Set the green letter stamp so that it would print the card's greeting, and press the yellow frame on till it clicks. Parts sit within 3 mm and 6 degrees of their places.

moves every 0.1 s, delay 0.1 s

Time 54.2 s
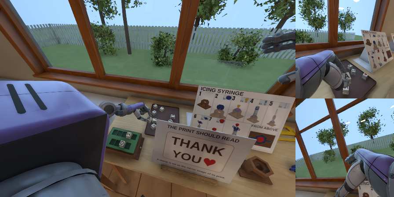C540 R566517301426552543529467590096t515488623i521606624m504606625r487607622e606559214 L500610336564574479449520417008t515469624i516437625m507455563r490457556e407591271

B508470515
B506476512
B505482509
B503488506
hold
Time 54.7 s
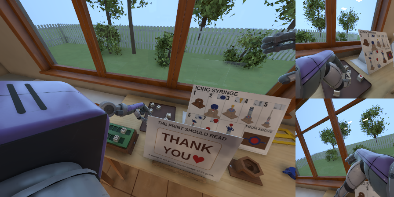C540 R566517301426552543529467590096t515488623i521606624m504606625r487607622e607559214 L499610336564574479449520417008t515469624i516437625m507455563r490457556e408591270

hold
hold
hold
hold
hold
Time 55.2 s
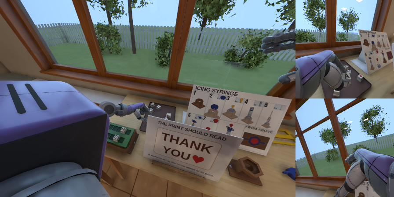C540 R566517301426552543529467590096t515488623i521606624m504606625r487607622e608559213 L500610336564574479449520417008t515469624i516437625m507455563r490457556e409591270

L490497499499498503500
L478493499497496506500
L465487496495493509500
L458483494494491511500
L454489491494489513500
